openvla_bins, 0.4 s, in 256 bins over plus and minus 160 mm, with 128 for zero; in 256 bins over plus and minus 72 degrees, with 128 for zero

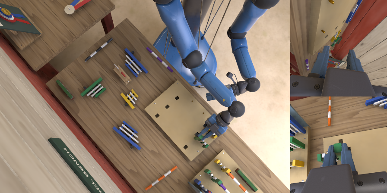R 283 196 1332, -58 62 53, -66 -74 14, 15. L 337 1 1422, -92 27 28, -20 28 -94, 40. Base. Camera 1506, 0 -18 -98

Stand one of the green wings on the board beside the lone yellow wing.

128 128 133 128 128 128 0 128 128 128 128 128 128 108 128 128 128
